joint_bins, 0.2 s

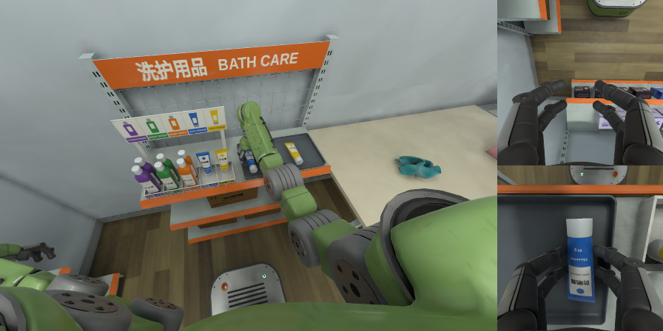R joints -7 29 40 34 123 144 38, 599 -132 22, -15 -1 -99, -3 100 0, 33, tips 18 -24 146, 18 25 146, -18 27 146, -18 -27 146. L joints 63 -7 86 34 59 -146 -4, 286 596 76, 0 0 -100, -100 0 0, 42, tips 19 29 146, 18 -29 147, -18 -29 146, -18 29 147. Torso joints 690. Base. Camera 106 -14 665, 58 -13 -80, -21 -98 0

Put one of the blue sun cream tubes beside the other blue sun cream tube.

128 127 134 125 124 133 124 33 128 129 128 128 126 128 128 127 128 128 129 128 128 128 128 128 128 128 128 86 128 128 128 128 128 128 128 128 128 128 128 128 128 128 128 128
